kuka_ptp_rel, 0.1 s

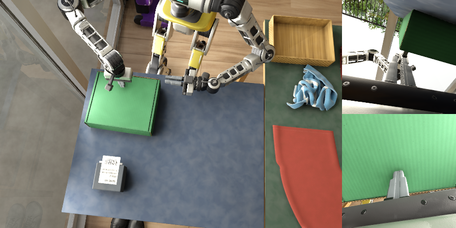R joints 90 33 -94 99 87 -84 49, 456 -113 96, 5 2 -100, 29 -96 0, 0. L joints -1 46 -25 116 -51 40 -85, 357 71 101, 25 -97 0, 97 25 -7, 8. Torso joints 376. Base. Camera 819 286 1220, -27 -12 -96, -39 92 0

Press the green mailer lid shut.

R: PTP_REL {A1 -0.33, A2 -0.07, A3 -0.13, A4 -0.19, A5 -0.27, A6 0.26, A7 -0.09}
L: PTP_REL {A1 0.09, A2 -0.03, A3 -0.04, A4 -0.08, A5 -0.01, A6 0.02, A7 0.05}
L: GRIP(9.1)
